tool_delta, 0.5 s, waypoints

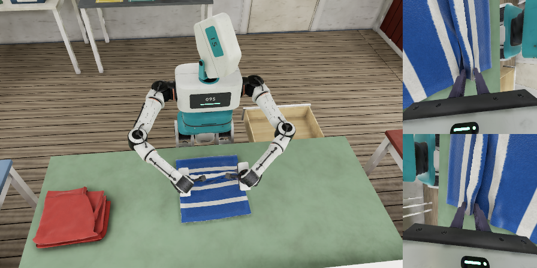R -74 1291 821, -7 79 60, 10 61 -79, 25. L 204 1290 855, -8 79 61, -9 -61 78, 25. Base. Camera 2125, 1 75 66, 100 -1 0

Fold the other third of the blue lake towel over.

R499533466497500500500 L500467467504500500500 B500500500
